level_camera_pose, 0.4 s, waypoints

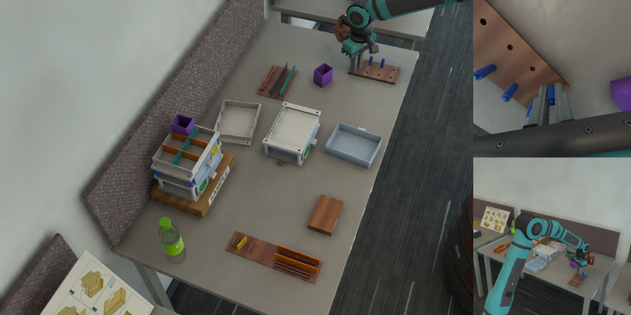R 325 1192 1323, 1 100 1, -81 1 -58, 10. Camera 1860, -6 78 62, 100 8 0
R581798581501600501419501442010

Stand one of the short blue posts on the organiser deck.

R572783571500600501419501442000
